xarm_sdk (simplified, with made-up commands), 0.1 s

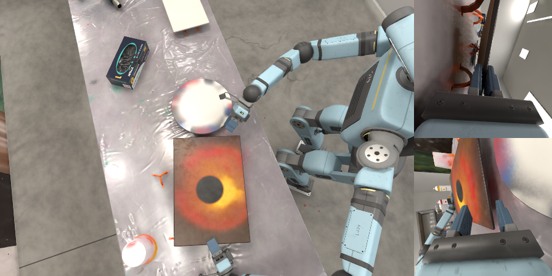R 572 315 94, 19 85 -50, 28 -53 -80, 49. L 428 788 60, 83 -56 0, -1 -2 100, 9. Camera 488 709 1122, 14 -28 -95, -90 -44 0
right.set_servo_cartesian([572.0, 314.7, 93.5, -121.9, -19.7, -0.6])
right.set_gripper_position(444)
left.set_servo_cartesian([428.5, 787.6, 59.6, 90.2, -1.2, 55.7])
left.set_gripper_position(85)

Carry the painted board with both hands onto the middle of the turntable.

right.set_servo_cartesian([572.8, 317.3, 92.1, -121.9, -19.7, -0.6])
left.set_servo_cartesian([428.5, 786.7, 60.7, 90.0, -0.4, 55.3])
left.set_gripper_position(0)
